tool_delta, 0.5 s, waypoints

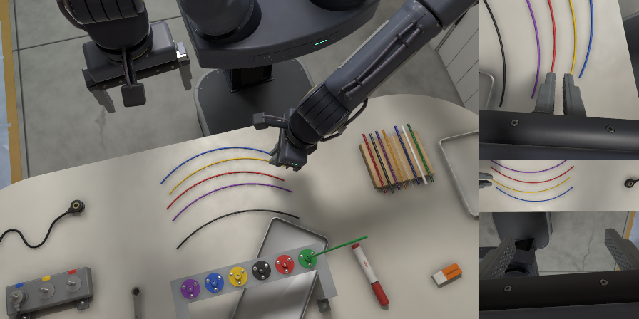R -142 570 319, 0 100 0, -95 0 -32, 110. L 73 858 321, -29 96 -2, 14 7 99, 9. Camera 941, 0 94 35, 100 1 0

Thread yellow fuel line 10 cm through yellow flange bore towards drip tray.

R500500500500500500500 L492521550490467515501
